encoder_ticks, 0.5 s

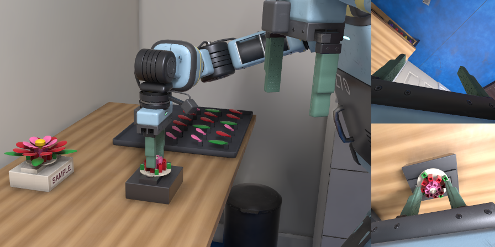R joints 91 17 -72 88 67 -99 82, 510 -52 80, 1 1 -100, 28 96 1, 49. L joints 131 77 -72 130 -64 113 -107, 321 345 331, 1 0 -100, -25 97 0, 110. Torso joints 433. Base. Camera 475 902 470, -3 -95 -31, -100 3 2
3082,2240,1226,3054,2815,924,2984,49,3534,2919,1227,3522,1319,3332,834,110,433,0,0,2048

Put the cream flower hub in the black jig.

3081,2240,1224,3053,2813,925,2984,64,3534,2920,1227,3523,1319,3333,834,110,433,0,0,2048
